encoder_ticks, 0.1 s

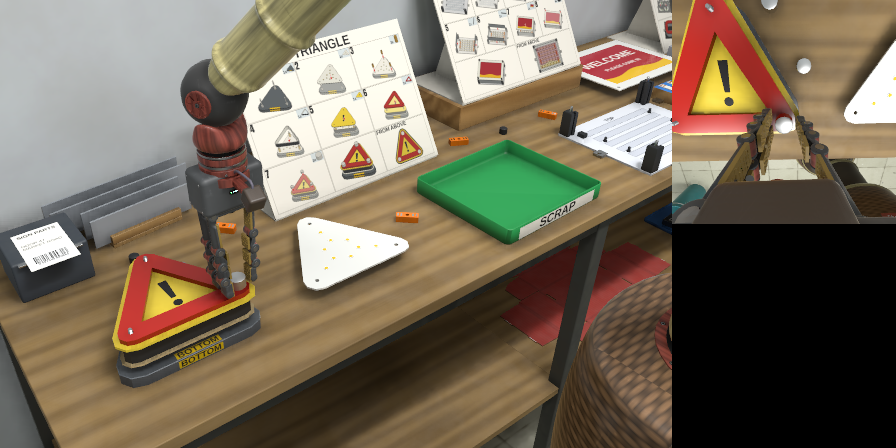R joints -31 29 28 78 0 45 30, 583 332 100, -1 0 -100, 1 -100 0, 33. Torso joints 228. Base. Camera -140 688 709, 67 -50 -55, -60 -80 -1
1697,2373,2371,2932,2051,2564,2393,33,228,0,0,2048

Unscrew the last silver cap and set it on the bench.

1697,2374,2371,2931,2052,2565,2585,17,228,0,0,2048
